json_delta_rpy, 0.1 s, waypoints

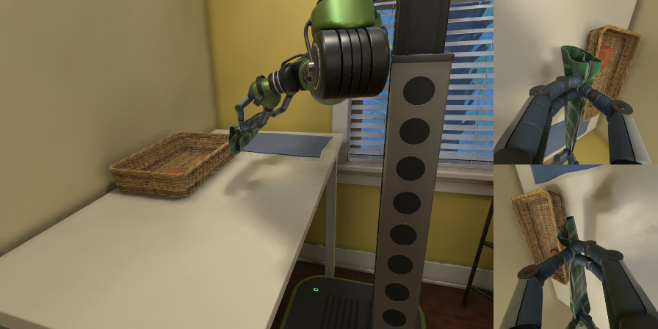R 305 -106 985, 56 0 -83, -83 0 -56, 0, tips 0 -11 143, 12 2 146, -12 3 145. L 311 95 984, 55 0 -83, 83 1 55, 0, tips 0 12 144, 12 -1 145, -12 -1 146. Base. Camera -44 963 1220, 36 -87 -35, -93 -36 -7

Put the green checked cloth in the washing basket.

{"right": {"position": {"x": 39.0, "y": -4.4, "z": 2.5}, "rotation": {"roll": -0.2, "pitch": 4.1, "yaw": 0.4}, "thumb": {"thumb_x": 0.0, "thumb_y": 21.9, "thumb_z": -11.9}, "index": {"index_x": 0.0, "index_y": -19.1, "index_z": -10.6}, "middle": {"middle_x": 0.0, "middle_y": -16.2, "middle_z": -9.0}}, "left": {"position": {"x": 38.5, "y": -3.8, "z": 2.9}, "rotation": {"roll": -0.2, "pitch": 4.1, "yaw": 0.2}, "thumb": {"thumb_x": 0.0, "thumb_y": -26.0, "thumb_z": -14.9}, "index": {"index_x": 0.0, "index_y": 17.9, "index_z": -11.0}, "middle": {"middle_x": 0.0, "middle_y": 22.4, "middle_z": -13.3}}, "base": {"forward": -0.1, "left": 0.0, "turn_left": 0.0}}
